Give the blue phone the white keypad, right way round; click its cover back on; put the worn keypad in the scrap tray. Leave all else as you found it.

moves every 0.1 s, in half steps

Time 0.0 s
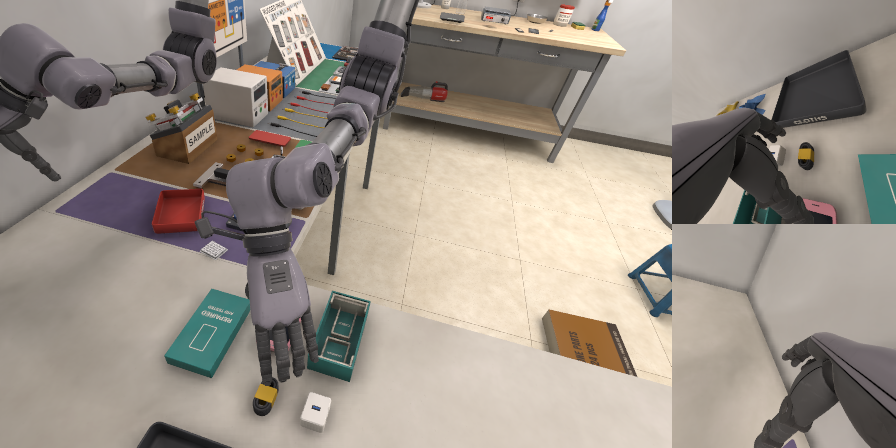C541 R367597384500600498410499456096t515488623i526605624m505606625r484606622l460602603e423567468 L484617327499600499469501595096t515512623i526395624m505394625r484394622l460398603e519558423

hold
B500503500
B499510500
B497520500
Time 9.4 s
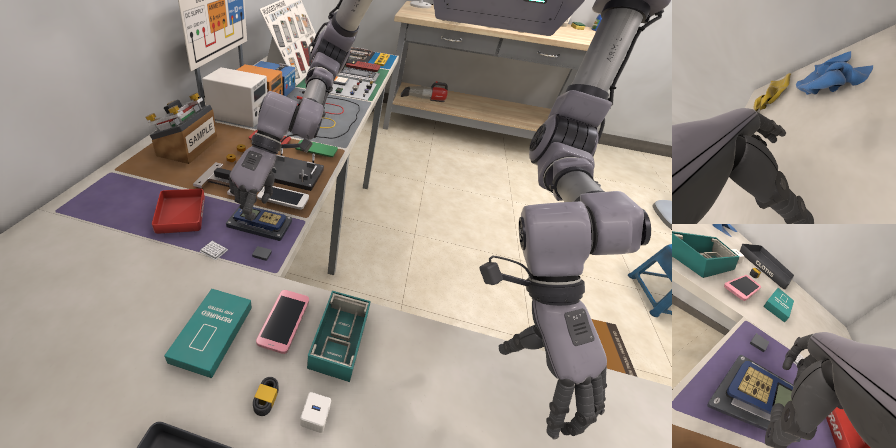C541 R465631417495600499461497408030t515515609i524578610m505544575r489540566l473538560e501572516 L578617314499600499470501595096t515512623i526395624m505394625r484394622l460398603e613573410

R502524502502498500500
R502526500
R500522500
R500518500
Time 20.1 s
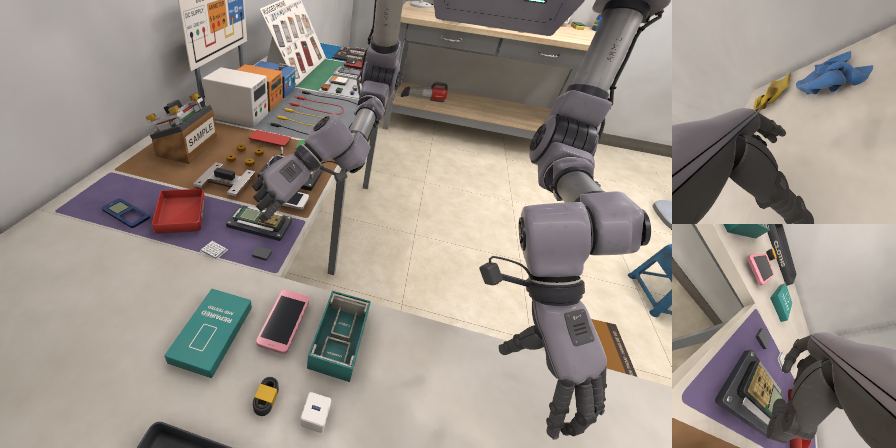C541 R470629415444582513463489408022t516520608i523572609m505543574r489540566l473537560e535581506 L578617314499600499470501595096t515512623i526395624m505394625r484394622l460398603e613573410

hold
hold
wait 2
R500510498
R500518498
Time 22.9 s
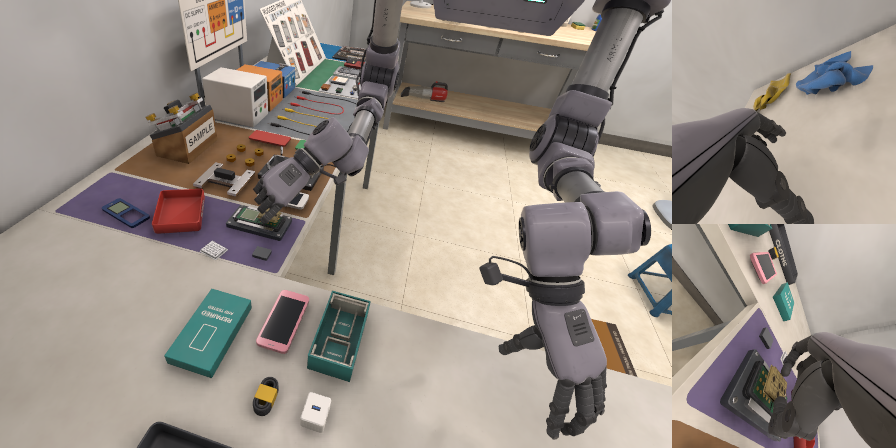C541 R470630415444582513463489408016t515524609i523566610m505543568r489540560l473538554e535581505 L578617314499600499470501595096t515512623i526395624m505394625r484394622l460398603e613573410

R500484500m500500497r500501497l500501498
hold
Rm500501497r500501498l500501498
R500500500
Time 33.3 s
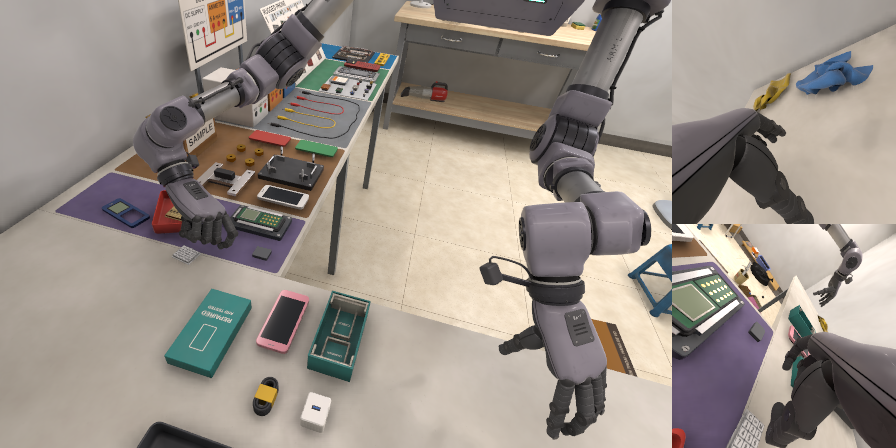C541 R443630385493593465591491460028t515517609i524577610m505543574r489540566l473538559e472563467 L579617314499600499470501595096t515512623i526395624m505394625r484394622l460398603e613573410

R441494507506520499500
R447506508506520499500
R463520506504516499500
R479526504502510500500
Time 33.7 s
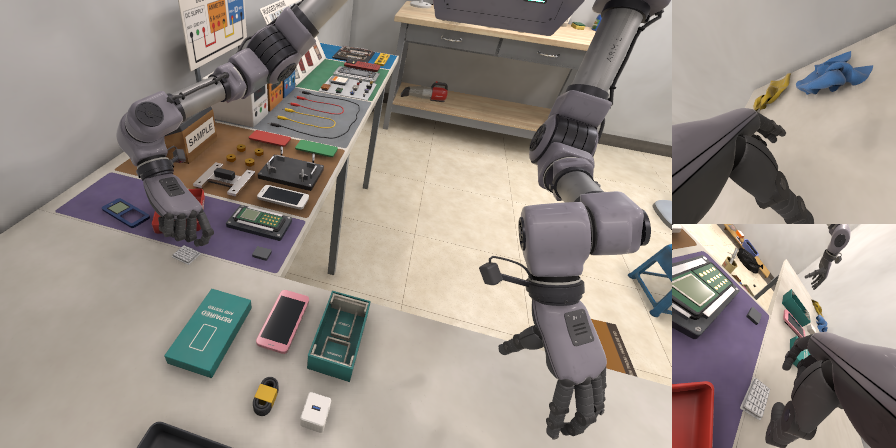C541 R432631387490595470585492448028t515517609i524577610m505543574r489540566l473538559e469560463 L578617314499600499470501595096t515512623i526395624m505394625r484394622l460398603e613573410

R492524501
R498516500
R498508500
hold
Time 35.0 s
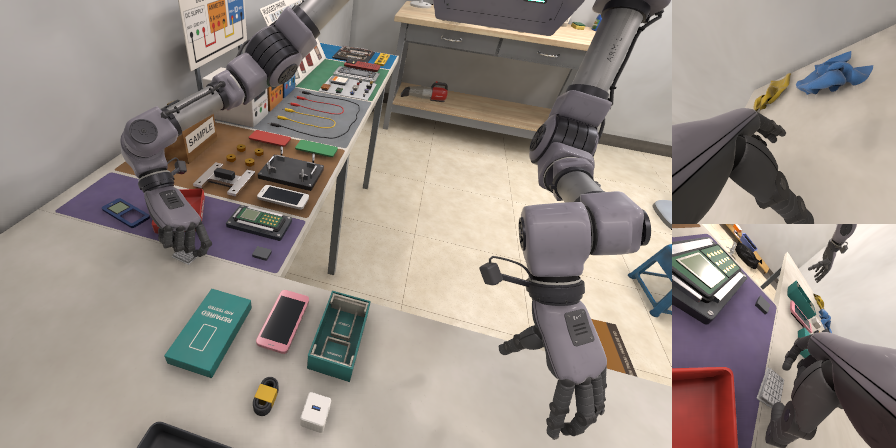C541 R431638387489595471584493446028t515517609i524577610m505543574r489540566l473538559e470559456 L579617314499600499470501595096t515512623i526395624m505394625r484394622l460398603e613573410

R500516500
R500516502
R500510500
hold
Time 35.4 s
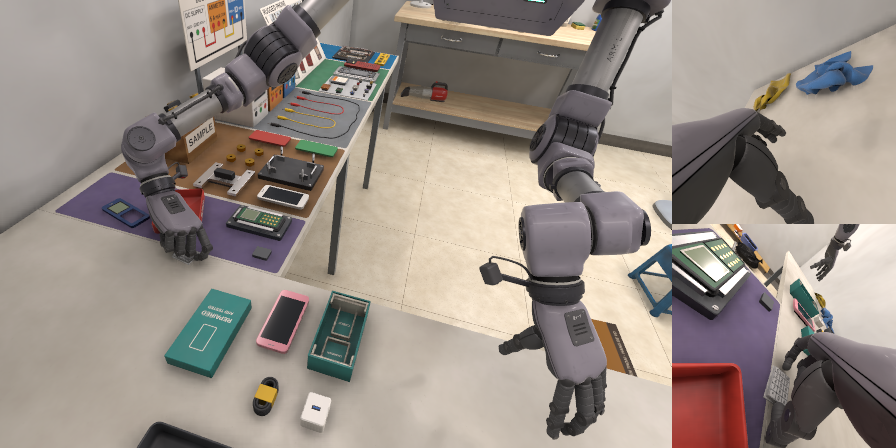C541 R431641387489595471584493446028t515517609i524577610m505543574r489540566l473538559e471557452 L578617314499600499470501595096t515512623i526395624m505394625r484394622l460398603e613573410

hold
Rt500504500i500498500
Rt500507500i500495500
Ri500495500
Ri500495500
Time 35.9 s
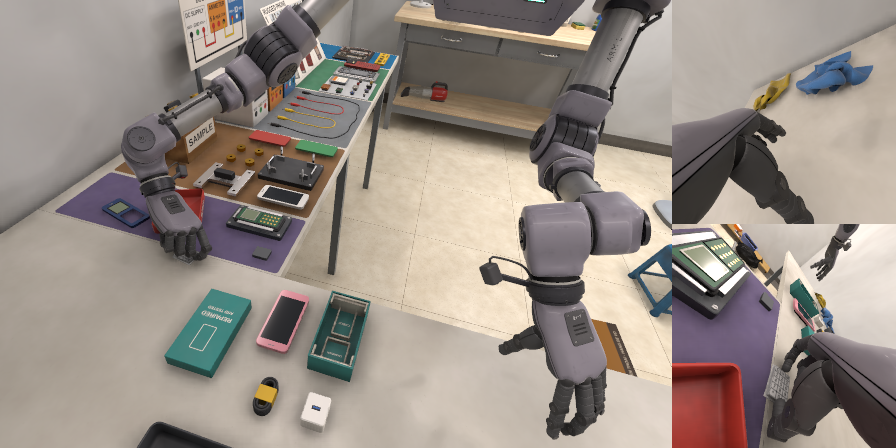C541 R431641387489595471584493446021t515522609i523573610m505543574r489540566l473538559e471557452 L578617314499600499470501595096t515512623i526395624m505394625r484394622l460398603e613573410

Rt500499499i500498499
Rt501501499i500496498m500500499r500500499l500500499
Rt501503499i500495498m500500497r500500498l500500498
R500496500t501505499r500500497
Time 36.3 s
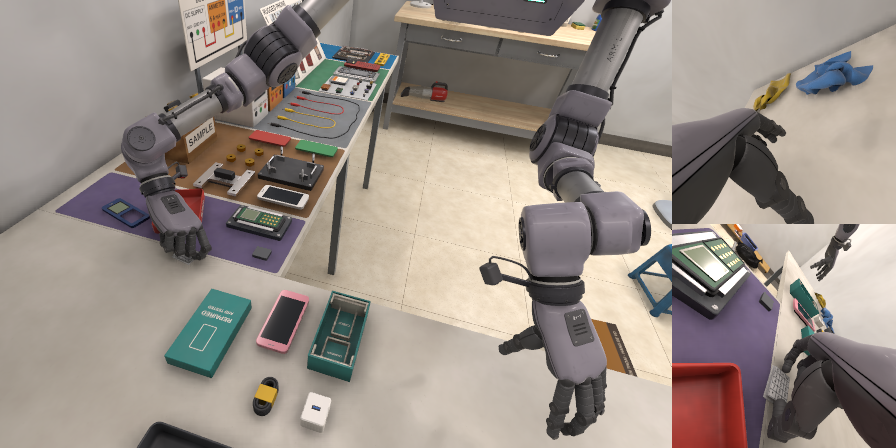C541 R431641387489595471584493446022t515521608i523572609m505543573r489540565l473538558e471557452 L578617314499600499470501595096t515512623i526395624m505394625r484394622l460398603e613573410

R500490500i500495499m500500497r500500497l500500498
R500484500t501506498i500494498m500500497r500500497l500500498
R500478500m500500497r500500497l500500498
R500474500m500500497r500500497l500500498
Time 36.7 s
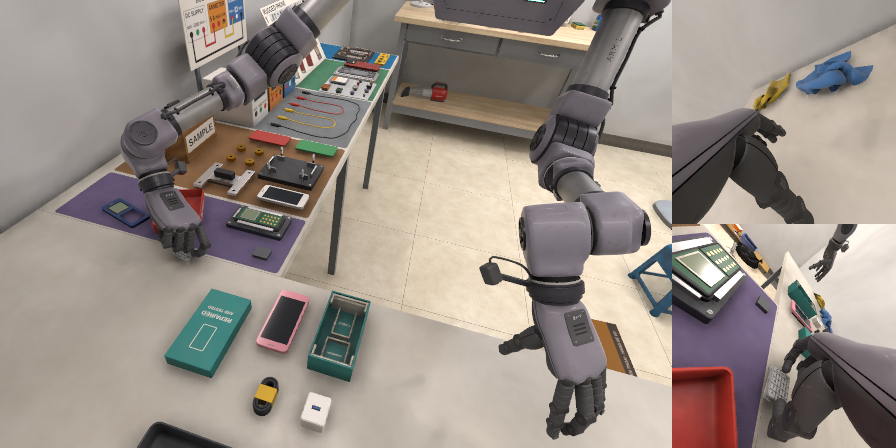C541 R431638386489595471584493446021t515521608i523571610m505543569r489540561l473538556e471559456 L578617314499600499470501595096t515512623i526395624m505394625r484394622l460398603e613573410

R500476502m500500497r500501497l500500498
R500484500m500500497l500501498
hold
Rt500506499m500501498r500501498l500501498
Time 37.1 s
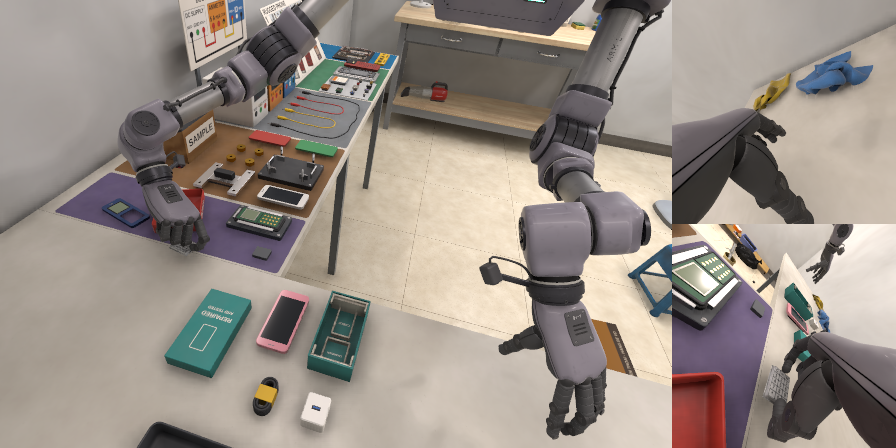C541 R431634386489595471584493446022t515521608i523571610m505543565r488541558l473538553e470559460 L578617314499600499470501595096t515512623i526395624m505394625r484394622l460398603e613573410

hold
R500498502
R504486502m500501499r500501499l500501499
R507476507500504500500
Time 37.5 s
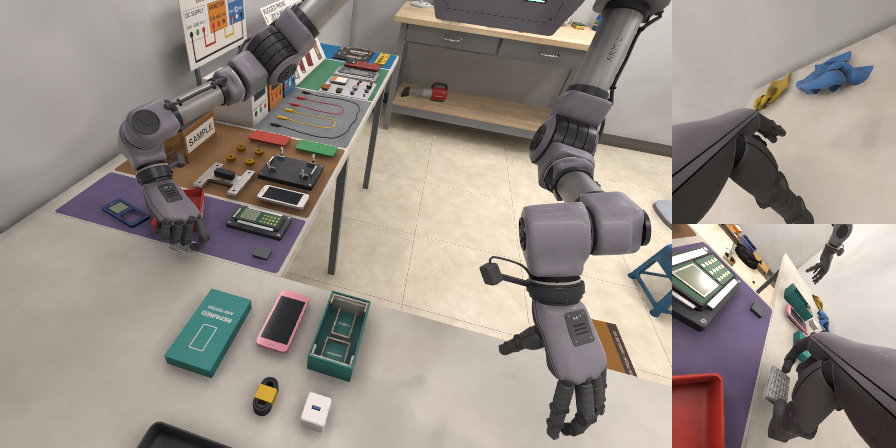C541 R431633387489595471584493446022t515521609i523571610m505545564r488542556l472539552e470560461 L578617314499600499470501595096t515512623i526395624m505394625r484394622l460398603e613573410

R515478512500516500500
R522486517500528500500t501507498
R528494518500536498500
R526498515498540498500t501508498i499492498
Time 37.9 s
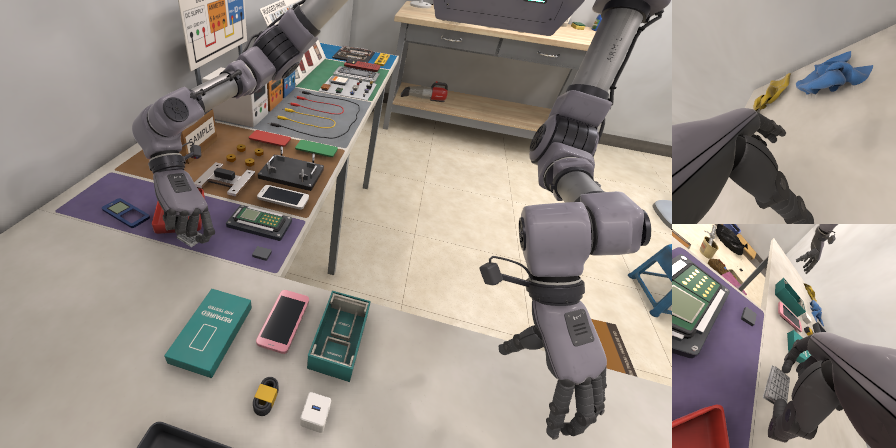C541 R435630390485595474573494432022t515521609i523572610m505545563r488543556l472540551e470563477 L579617314499600499470501595096t515512623i526395624m505394625r484394622l460398603e613573410

R525498513498540500500t501507498i499493498
R522498515500540500500
R522500515500540500500t501506499i499494498
R523502513500540500500
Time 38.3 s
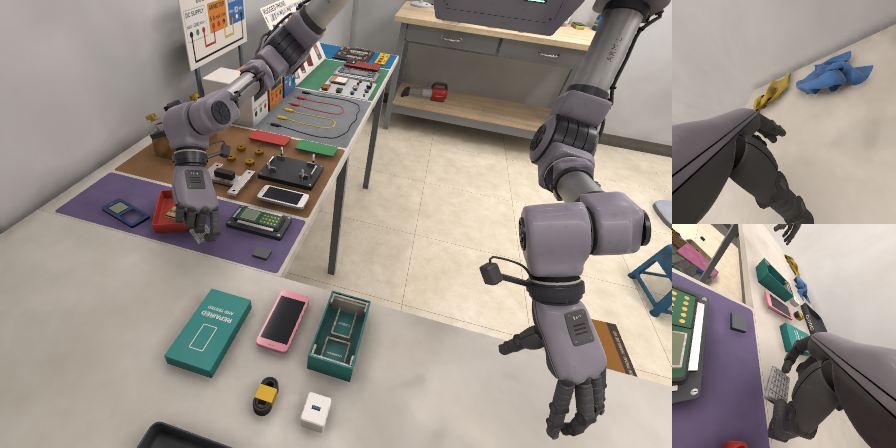C541 R440629393478595480551494414022t515521609i523571610m505545563r488543556l472540551e474565491 L578617314499600499470501595096t515512623i526395624m505394625r484394622l460398603e613573410

R521500511500538500500t501507498i499493497
R519500510498538500500t501506498i499494498
R519500510498540500500
R519500512500542500500t501507498
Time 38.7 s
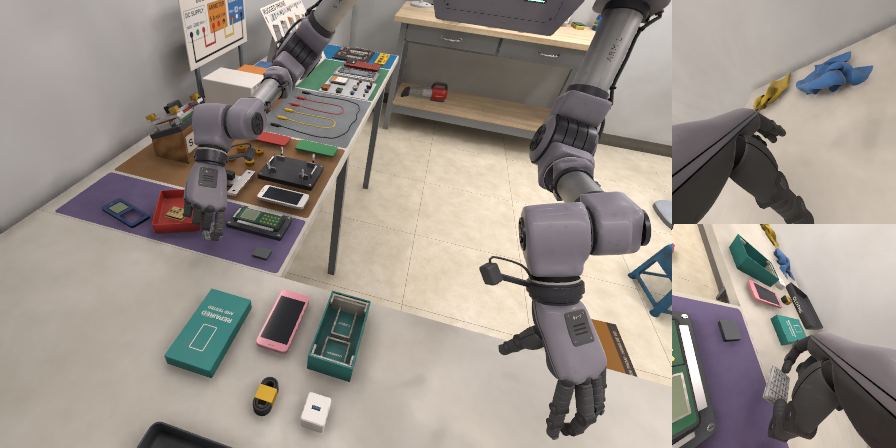C541 R444629396474595486525493403022t515521609i523571610m505545563r488543556l472540551e482569497 L578617314499600499470501595096t515512623i526395624m505394625r484394622l460398603e613573410

R519500510500540500500t501508498i499492497
R517500510500540500500t501507498i499493497
R517502510500540500500t501508498i499492497
R517502510502540500500t501507498i499493497
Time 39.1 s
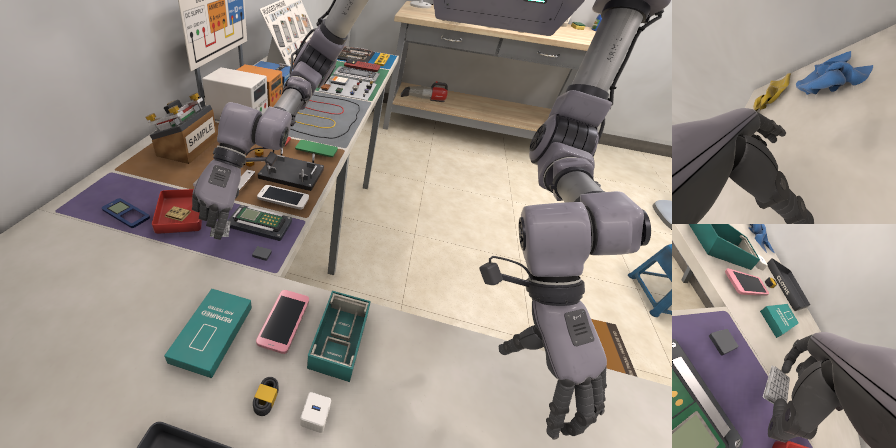C541 R447629398471596494496493400022t515521609i523571610m505545563r488543556l472540551e492575499 L578617314499600499470501595096t515512623i526395624m505394625r484394622l460398603e613573410

R517500510502540500500t501508498i499492497
R515500510500540500500t501507498i499493497
R515500510500538502500t501508498i499492497
R515500510500540502500t501506498i499494497
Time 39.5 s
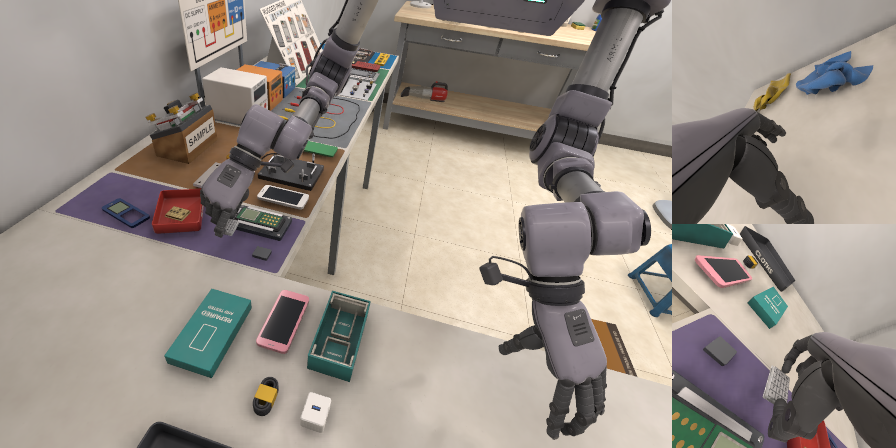C541 R450629401471596503468493405022t515521609i523571610m505545563r488543556l472540551e503579497 L578617314499600499470501595096t515512623i526395624m505394625r484394622l460398603e613573410

R517500508500540500500i499493497
R515500508500540500500
R515500510502538500500i499494498
R515500510502540500500
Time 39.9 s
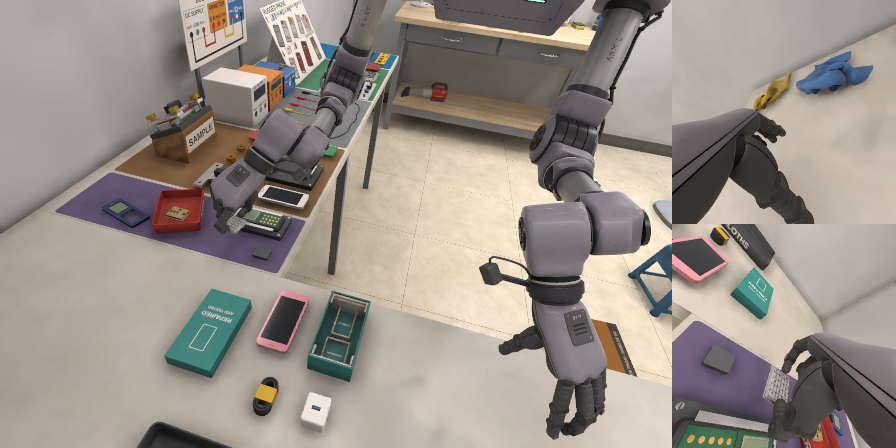C541 R454629403473596511443493418022t515521608i523571610m505545563r488543556l472540551e512583493 L578617314499600499470501595096t515512623i526395624m505394625r484394622l460398603e613573410

R515500510500540500500
R515500510500540500500
R515500510500538500500
R515500510500538500500i499493497
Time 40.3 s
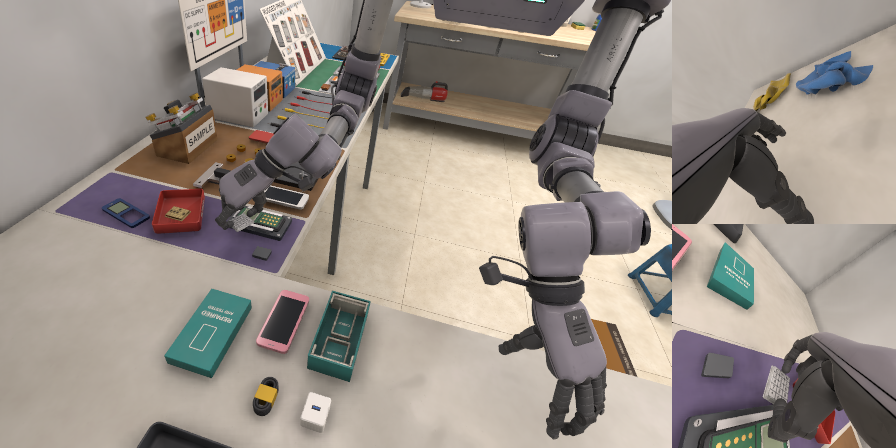C541 R457629405478596518422493438022t515521608i523571610m505545563r488543556l472540551e519585487 L578617314499600499470501595096t515512623i526395624m505394625r484394622l460398603e613573410

R515502510500538500500i499494498
R515500510500540500500
R515500510502540500500
R515500512502538500500i499493497
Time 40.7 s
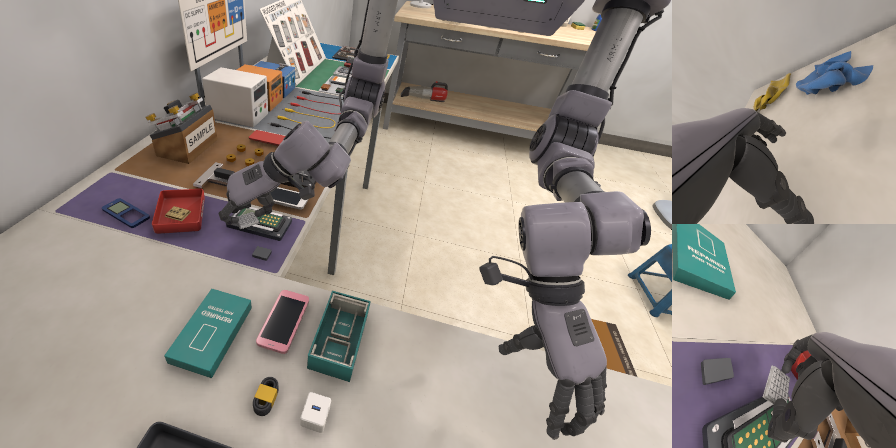C541 R460629408484596523407493463022t515521608i523571610m505545563r488543556l472540551e524585481 L579617314500600499470501595096t515512623i526395624m505394625r484394622l460398603e613573410

R517500512500538500500i499494498
R516500514500540500500
R517500512500540500500
R517500512500540500500
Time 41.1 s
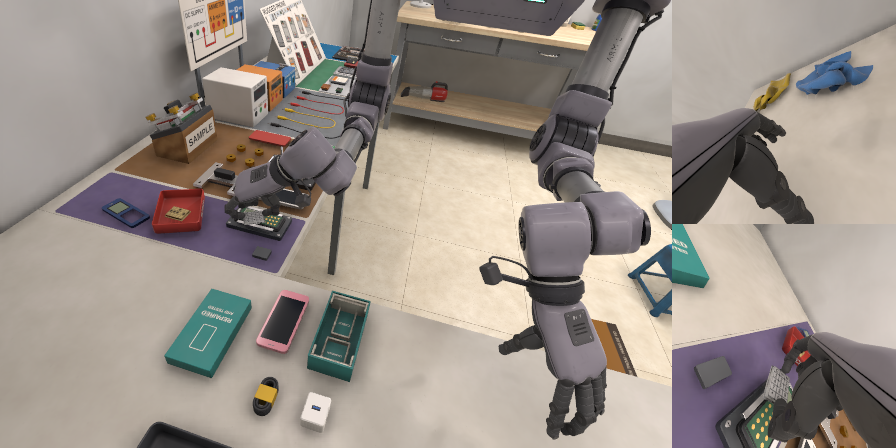C541 R464629411491596527401493490022t515521608i523571610m505545563r488543556l472540551e527585475 L578617314499600499470501595096t515512623i526395624m505394625r484394622l460398603e613573410

R519500512500540500500
R520502515502538498500
R518502514502536498500
R516502514500534500500
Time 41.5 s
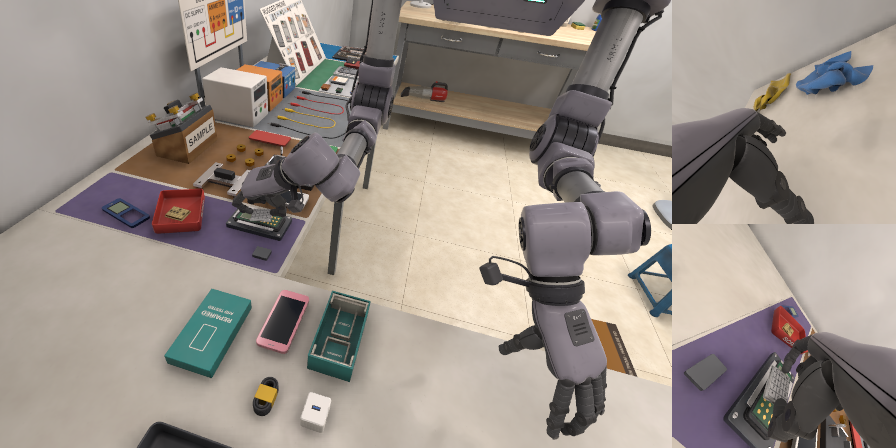C541 R469630414499596528402494518022t515521608i523572610m505545563r488543556l472540551e528585470 L579617314499600499470501595096t515512623i526395624m505394625r484394622l460398603e613573410

R514502514500528500500
R515504512500524500500
R513506510500520500500
R509508507500516500500
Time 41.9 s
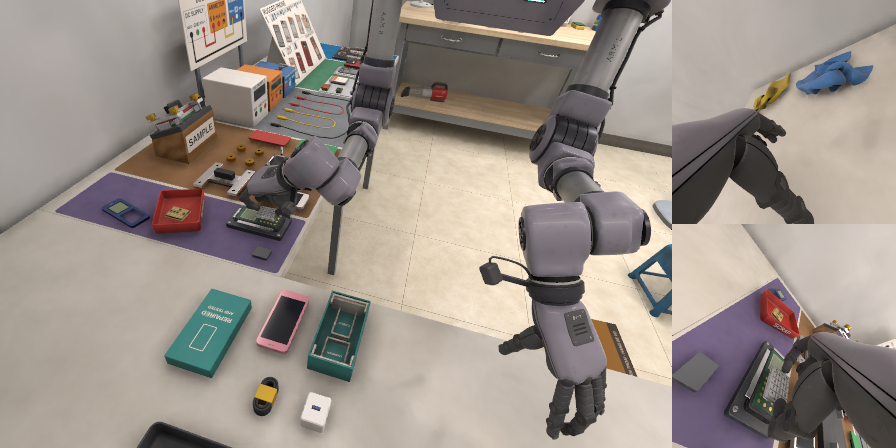C541 R472630416504596527407493536022t515521608i523572610m505545563r488543556l472540551e528585468 L578617314499600499470501595096t515512623i526395624m505394625r484394622l460398603e613573410

R505512505
R502514502
hold
R500504500
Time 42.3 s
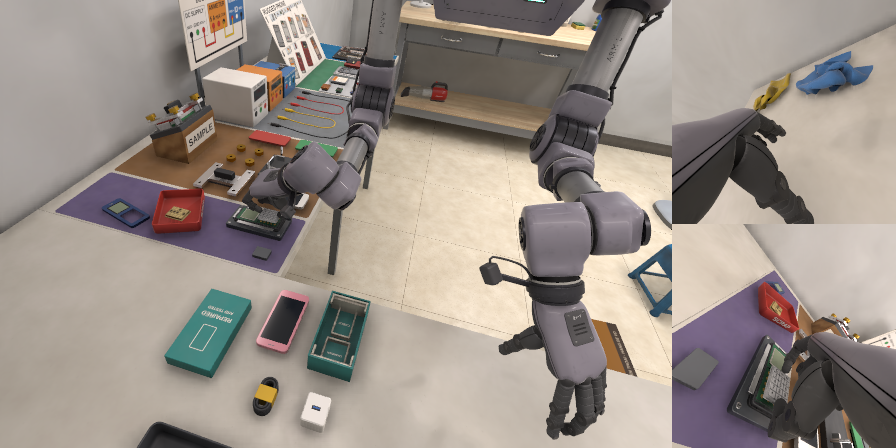C541 R472633417505596527408493539022t515521608i523572610m505545563r488543556l472540551e528585468 L579617314499600499470501595096t515512623i526395624m505394625r484394622l460398603e613573410

hold
hold
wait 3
R500504500500502502500
R502510498500504504500
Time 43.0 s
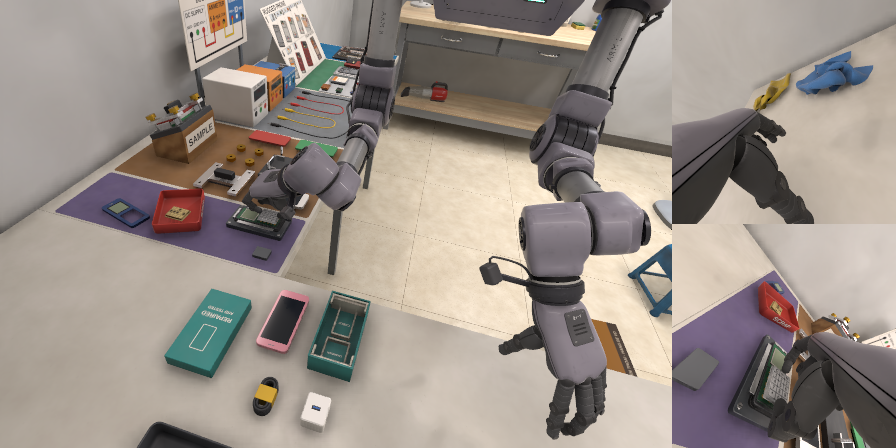C541 R472633417504596527409493540022t515521608i523572610m505545563r488543556l472540551e528585468 L578617314499600499470501595096t515512623i526395624m505394625r484394622l460398603e613573410

R502510498
R500508500
R498506500
Rt501504499i499495498
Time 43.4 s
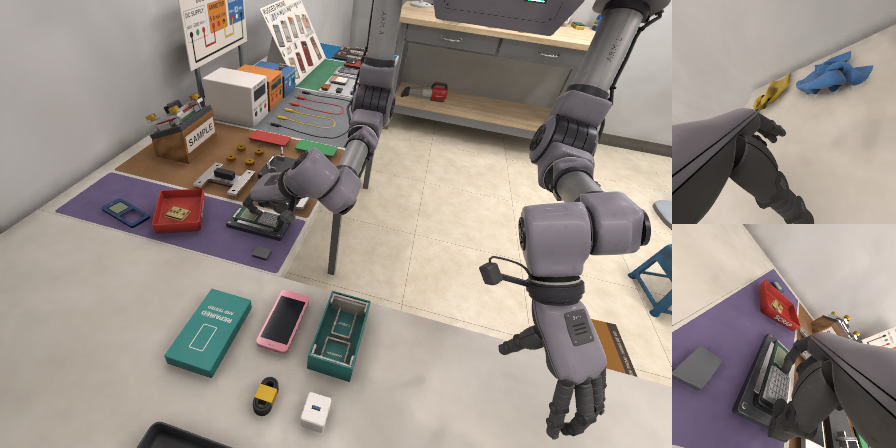C541 R472635417503596527409492541022t515521608i523571610m505545563r488543556l472540551e528585467 L578617314499600499470501595096t515512623i526395624m505394625r484394622l460398603e613573410

Rt501501500i500498499
Rt500499500i500501500
hold
Rt500499500i500502500
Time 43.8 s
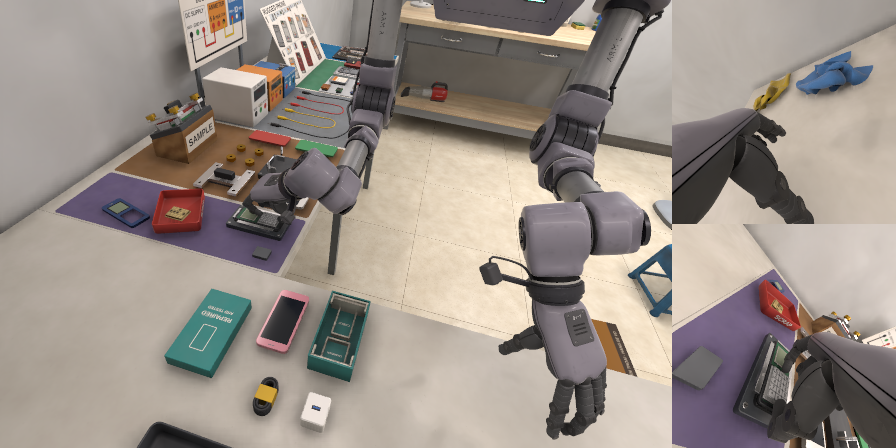C541 R472635417504596527409492541023t515521608i523572610m505545563r488543556l472540551e528585467 L578617314499600499470501595096t515512623i526395624m505394625r484394622l460398603e613573410

Rt500496500i500504500m500499504r500498504l500499503
Rt500497500m500500506r500499505l500499504
Rm500500506r500499505l500499505
Rm500500506r500499506l500499505
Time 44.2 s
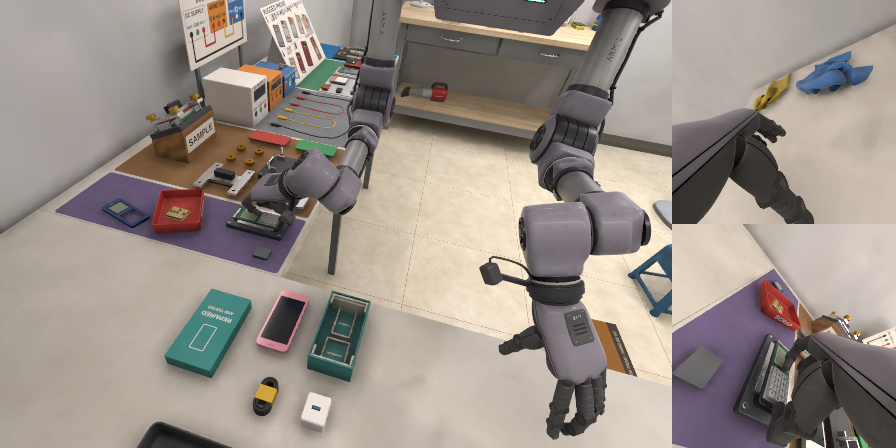C541 R472635417504596527409492541028t515518608i524576610m505545569r488541561l473538556e528585467 L578617314499600499470501595096t515512623i526395624m505394625r484394622l460398603e613573410

Rm500499505
Rm500499504r500499504l500499503
hold
hold
R498484502
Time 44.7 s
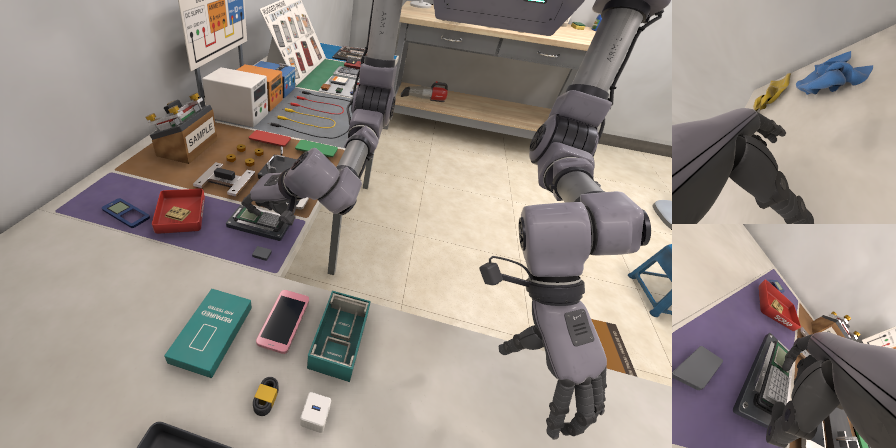C541 R472635417504596527409492541027t515517608i524576610m505544574r489540566l473537560e528585467 L578617314499600499470501595096t515512623i526395624m505394625r484394622l460398603e613573410

R490470501500498500500t500499500i500501500
R458468501502488498500t500496502i500503502
R427476501504478499500
R409486503506468499500i500502501
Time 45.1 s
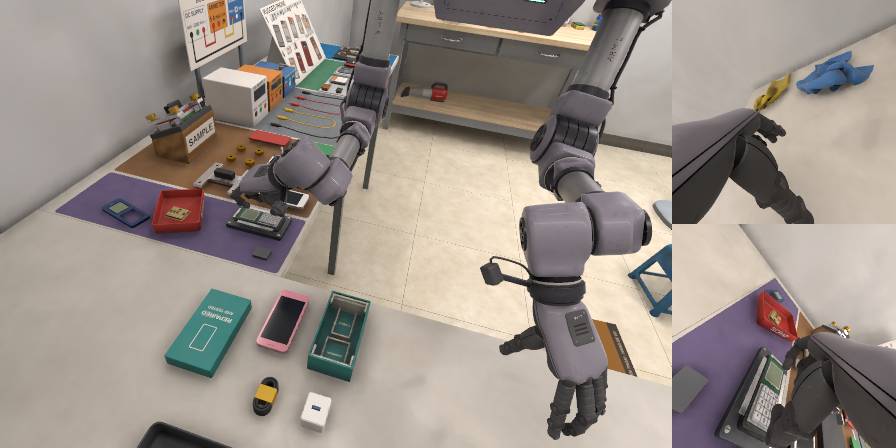C541 R465629417502596529406492533032t515514610i524578612m505544574r489540566l473537560e523585469 L579617314499600499470501595096t515512623i526395624m505394625r484394622l460398603e613573410

R407494503508464497500
R413500501510462497500
R419498500510462499500
R425500501510462501500
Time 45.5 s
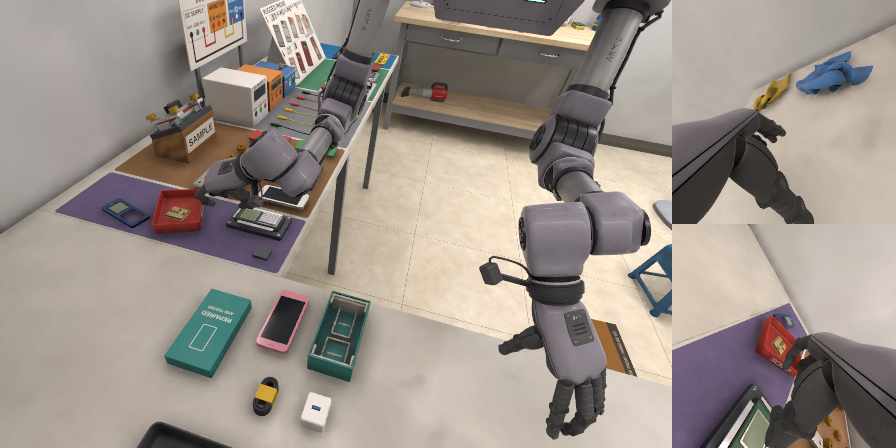C541 R446629417495594535400493507033t515514610i524579612m505544574r489540566l473537560e510583472 L578617314499600499470501595096t515512623i526395624m505394625r484394622l460398603e613573410

R427500503510462501500
R429500503508462503500
R431500502508462503500
R433502504508464503500
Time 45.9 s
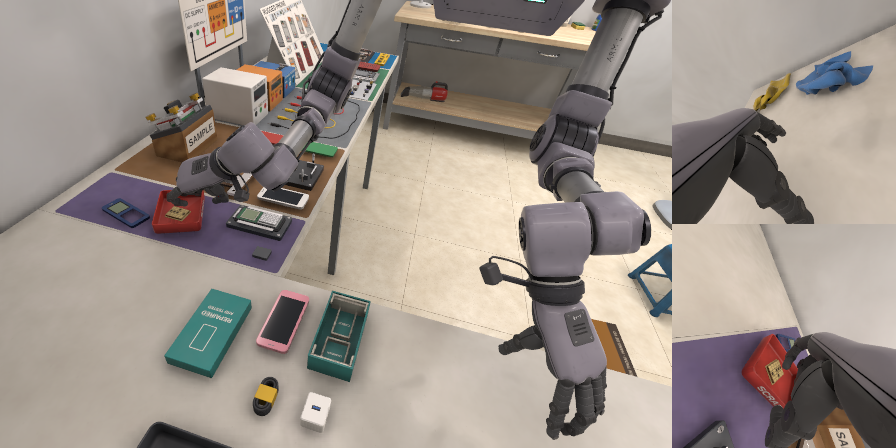C541 R431629418484591539403492479033t515514610i524579612m505544574r489540566l473537560e500581477 L578617314499600499470501595096t515512623i526395624m505394625r484394622l460398603e613573410

R431500504508464503500
R431498502508462503500
R429500503507462505500
R429500503507462507500
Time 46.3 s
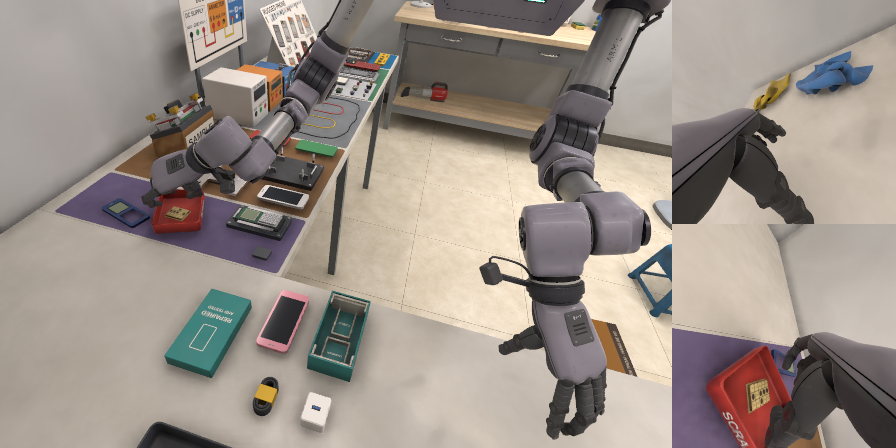C541 R416628418472588538412492454033t515514610i524579612m505544574r489540566l473537560e491577482 L578617314499600499470501595096t515512623i526395624m505394625r484394622l460398603e613573410

R425500505507462507500
R421500504507462505500
R421500504505466507500
R421500504505468507500
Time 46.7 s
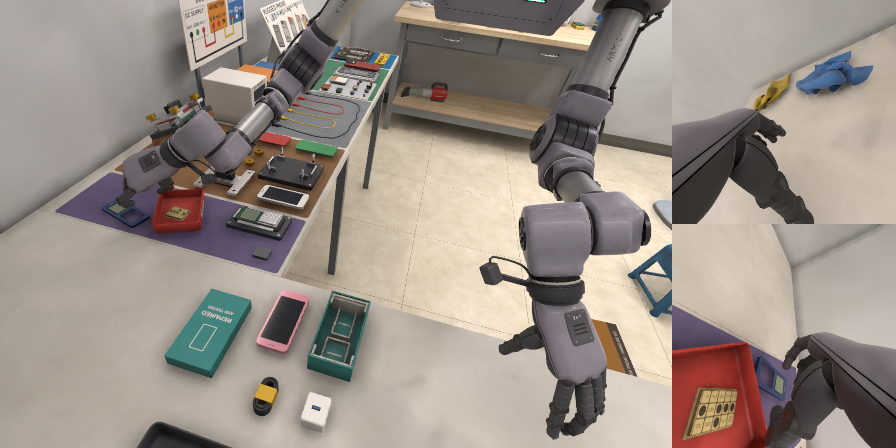C541 R399628419458584534428492432033t515514610i524579612m505544574r489540566l473537560e483572484 L578617314499600499470501595096t515512623i526395624m505394625r484394622l460398603e613573410

R427504505503472506500
R441514503501478504500
R460524501502484502500
R480528502
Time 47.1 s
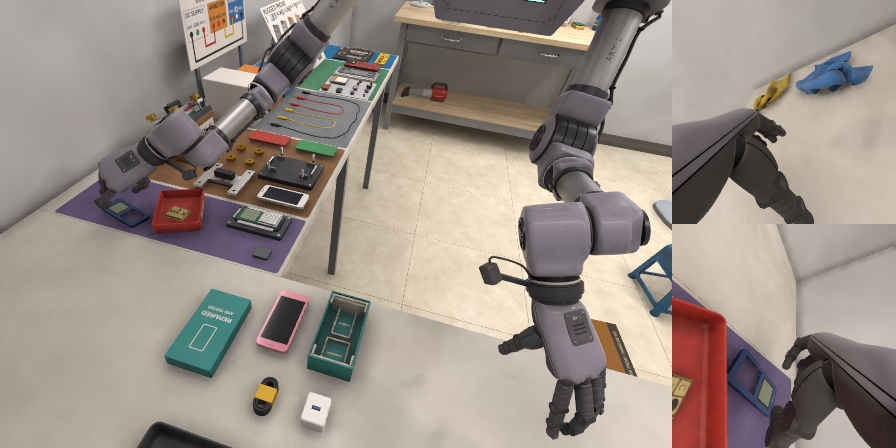C541 R386631420451582529440492420033t515514610i524579612m505544574r489540566l473537560e478569481 L578617314499600499470501595096t515512623i526395624m505394625r484394622l460398603e613573410

R494522499
R502512500
R500504500
hold
